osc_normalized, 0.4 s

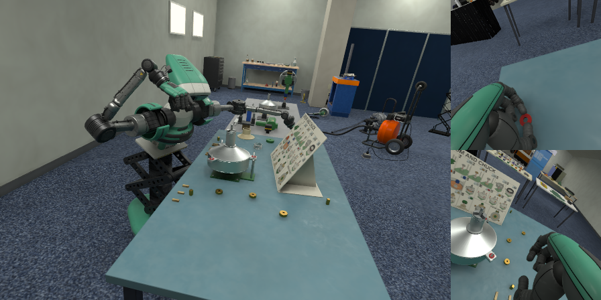R 420 -307 316, 14 13 -98, 97 19 16, 15, tips 17 26 106, 17 68 107, 7 43 74, -10 40 66, -21 39 59. L 661 617 -4, 18 -24 -95, -80 -60 0, 7, tips 18 -30 107, 18 -62 108, 6 -44 67, -9 -40 60, -21 -40 55. Base. Camera 1147 -1126 598, -49 79 -37, 83 55 8

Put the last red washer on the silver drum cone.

[0.000, 0.000, 0.000, 0.000, 0.000, 0.000, 0.68, 0.000, 0.000, 0.000, 0.000, 0.000, 0.000, 0.000, 0.000, 0.000, 0.000, 0.000, 0.000, 0.000, 0.000, 0.000, 0.000, 0.000, 0.067, 0.000, 0.000, 0.000, 1.00, 0.000, 0.000, 0.000, 0.000, 0.000, 0.000, 0.000, 0.000, -0.011, -0.006, -0.006, -0.009, -0.001, -0.002, -0.007, 0.000, 0.000, 0.000]
